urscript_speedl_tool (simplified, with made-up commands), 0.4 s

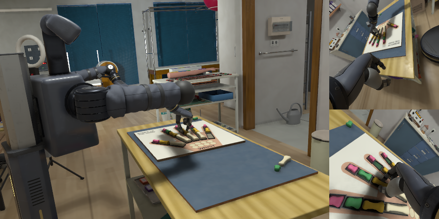R 73 422 1312, 0 100 1, 95 0 31, 6, tips 15 30 124, 16 57 126, 6 45 63, -10 43 56, -22 42 51. L -278 301 1583, 0 100 0, -79 0 61, 20, tips 15 -23 125, 15 -71 126, 7 -44 74, -10 -41 66, -21 -39 60. Base. Camera 463, -2 23 97, 100 8 0

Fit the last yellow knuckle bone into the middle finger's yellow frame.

right: speedl(in_tool([0.001, 0.000, -0.026, 0.00, 0.00, 0.00]), a=5)
right: rq_move(206)
right: set_thumb([-0.001, -0.020, 0.000])
right: set_index([-0.003, 0.031, 0.000])
right: set_middle([0.000, -0.004, 0.008])
right: set_ring([0.000, -0.006, 0.006])
right: set_little([0.000, -0.005, 0.005])
left: speedl(in_tool([0.000, 0.000, 0.000, 0.00, 0.00, 0.00]), a=5)
left: rq_move(203)
left: set_thumb([0.000, 0.000, 0.000])
left: set_index([0.000, 0.000, 0.000])
left: set_middle([0.000, 0.000, 0.000])
left: set_ring([0.000, 0.000, 0.000])
left: set_little([0.000, 0.000, 0.000])
set_base([0.000, 0.000, 0.000])
